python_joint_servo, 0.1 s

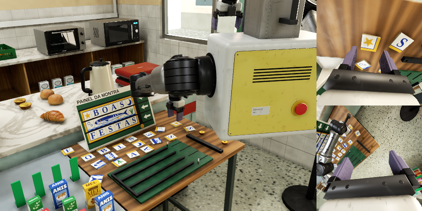R joints 113 23 -80 93 101 -104 72, 507 -60 544, 20 0 -98, 0 -100 0, 94. L joints 68 21 -90 61 75 -74 -16, 625 151 56, -1 0 -100, -85 -53 0, 60. Torso joints 423. Base. Camera -724 388 697, 92 -10 -39, -12 -99 -2
right.servo_j([1.971, 0.395, -1.391, 1.618, 1.767, -1.813, 1.262])
right.gripper.move(0.094)
left.servo_j([1.191, 0.360, -1.565, 1.061, 1.317, -1.295, -0.278])
left.gripper.move(0.060)
torso.move(0.423)
base.move(0.000, 0.000, 0.000)

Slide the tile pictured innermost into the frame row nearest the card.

left.servo_j([1.172, 0.325, -1.564, 0.997, 1.312, -1.273, -0.326])
